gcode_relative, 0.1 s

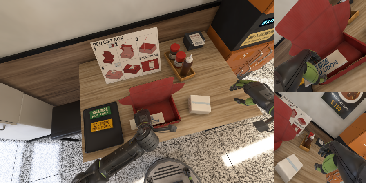R 494 -336 258, 35 0 -94, 94 -1 35, 32, tips 15 23 125, 21 70 125, 4 70 125, -12 70 122, -28 72 109. L 508 63 132, -1 0 -100, -100 2 1, 47, tips 15 -15 124, 21 -76 125, 4 -77 125, -12 -76 121, -27 -72 109. Base. Camera 373 73 796, 43 0 -90, -23 -97 -11

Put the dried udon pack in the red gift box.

T1 G91 G1 X-0.3 Y-0.2 Z0.1 A0.0 B0.0 C0.0 S31.2
T2 G91 G1 X12.1 Y-18.4 Z-3.9 A0.0 B0.0 C0.0 S31.7
